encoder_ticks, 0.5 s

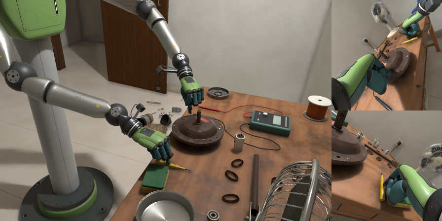R joints 39 3 -39 43 -23 -21 55, 750 -83 744, 42 4 -91, 90 9 42, 0, tips 21 44 81, 17 49 125, 6 43 74, -10 40 66, -23 39 60. L joints 62 36 -95 60 -29 10 103, 691 182 790, 28 -22 -94, -72 60 -35, 0, tips 21 -44 80, 18 -48 124, 6 -44 75, -10 -40 66, -22 -38 60. Camera 1103 -649 1318, -47 73 -50, 84 54 1
2492,2082,1609,2534,1792,1805,2674,0,21,44,81,17,49,125,6,43,74,-10,40,66,-23,39,60,2758,2457,963,2732,1716,2163,3215,0,21,-44,80,18,-48,124,6,-44,75,-10,-40,66,-22,-38,60

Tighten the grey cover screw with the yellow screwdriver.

2436,2123,1604,2645,1814,1761,2654,0,21,44,80,17,48,124,6,43,75,-10,40,66,-22,38,60,2758,2456,963,2732,1716,2163,3215,0,22,-45,81,18,-47,125,6,-44,75,-10,-40,66,-22,-38,60
